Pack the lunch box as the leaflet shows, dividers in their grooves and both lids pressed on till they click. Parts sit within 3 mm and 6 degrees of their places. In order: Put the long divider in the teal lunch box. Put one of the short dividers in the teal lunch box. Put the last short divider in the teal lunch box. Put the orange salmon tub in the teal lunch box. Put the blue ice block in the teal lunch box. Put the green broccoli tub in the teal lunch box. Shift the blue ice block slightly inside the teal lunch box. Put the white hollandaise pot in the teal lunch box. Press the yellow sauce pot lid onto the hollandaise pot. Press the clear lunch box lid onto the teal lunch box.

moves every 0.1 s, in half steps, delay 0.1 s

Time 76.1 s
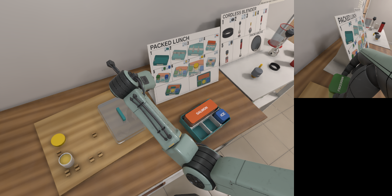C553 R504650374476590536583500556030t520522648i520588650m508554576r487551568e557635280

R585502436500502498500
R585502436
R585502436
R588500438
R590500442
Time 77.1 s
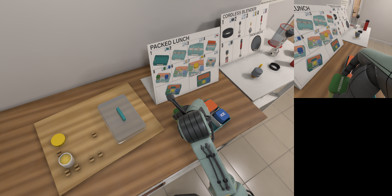C553 R554650342477590536583499555030t520522648i520588650m508554576r487551568e594653251

R594502465
R583504471500502498500
R556510481
R529516489
R510512496
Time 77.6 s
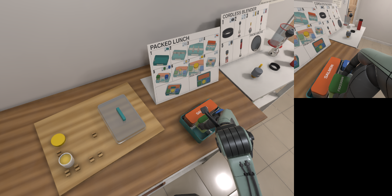C553 R575652334477590536584499555030t520522648i520588650m508554576r487551568e606653237

hold
hold
R502502500
R502516500500500498500
R500530500
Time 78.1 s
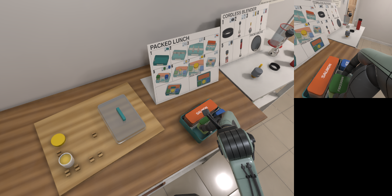C553 R576653334478591536584499554030t520522648i520588650m508554576r487551568e607653236

R498540500
R500546500
R502544500
R500536500
R500526500
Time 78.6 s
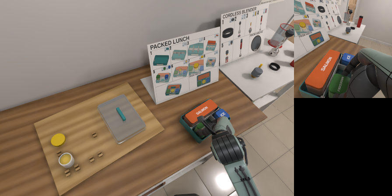C553 R576665334479591536584498555030t520522648i520588650m508554576r487551568e611653231

R500514500
R500506500
hold
hold
R498502498
R496500499
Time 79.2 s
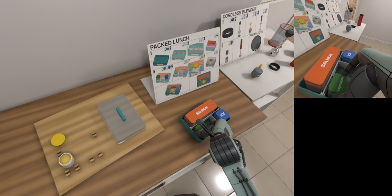C553 R576667334478591536584499555030t520522648i520588650m508554576r487551568e612652230

R498502498
R498504498
hold
R500502500
hold
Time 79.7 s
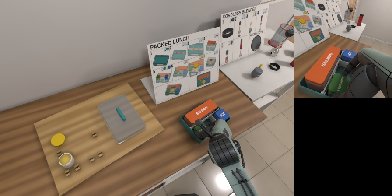C553 R576668334478591536584498555032t521521648i520590650m508554576r487551568e612652230

hold
Rt501510499i501490499
Rt500499500i500499500
Ri500501500
hold
Rt499500500i500501500
Rt500499500
Rt500495500i500505500m500500501r500500501
Rt499495500i500506500m500499506r500498505
Rt499497500i500506500m500498509r500499506
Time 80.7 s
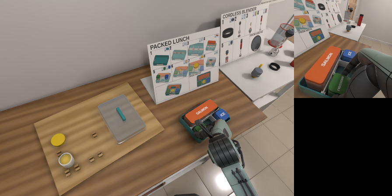C553 R576668334478591536584498555038t520517648i520595650m508554578r487551570e612652230

Ri500502500m500499509r500499507
R500500500m500500507r500499506
Ri500499500r500498505
Rr500499503
Rm500500501
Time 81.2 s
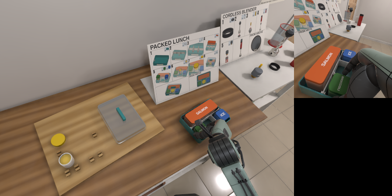C553 R576668334478591536584498555040t520516648i520596650m508553589r487548579e612652230

hold
R500492500
R500478500
R504460501
R513442504
R532444511502502502500
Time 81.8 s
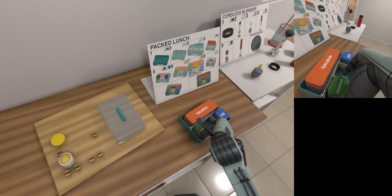C553 R576661334478591536584498555040t520516648i520596650m508552589r487548579e610653233

R558462519
R574478523505500503500
R579490524505500503500
R578498522505502503500
R574502523507502503500
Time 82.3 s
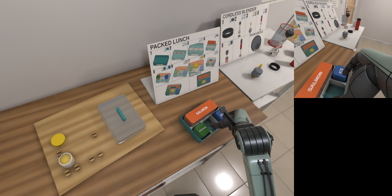C553 R594653340475589539584500554040t520516648i520596650m508552589r487548579e606653230

R572502523507502503500
R562502519504502501500
R543502514
R523502507502502500500
R509500503
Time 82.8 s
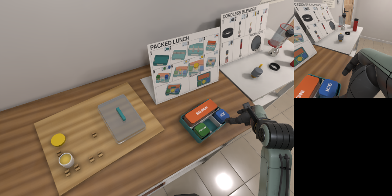C553 R609654345473587542584500554040t520516648i520596650m508552589r487548579e603653229

hold
hold
R493510509t500499500i500501500
R489520518t500497500i500503500
R482528527
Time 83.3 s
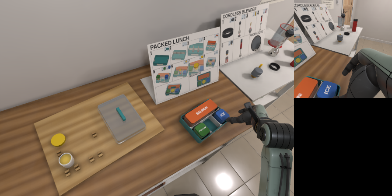C553 R609655346473587542584500554040t520515648i520597650m508552589r487548579e603653230

R479534534
R481540531i500501500
R485540523
R492532511
R498524502
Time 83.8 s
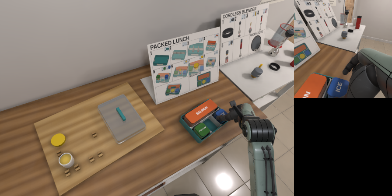C553 R604665354474587542584500553044t520513648i520599650m508552589r487548579e604653232

R502512498
R502504498
hold
hold
Rt500504500i500496500
Rt500506500i500495500
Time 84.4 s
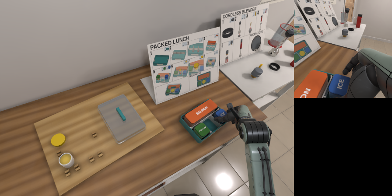C553 R604668354474587542585500553043t520514648i520598650m508552589r487548579e604653231

Ri500495500
Rt500504500i500495500
Rt500504500i500495500
Ri500495500
Rt500499500i500495500
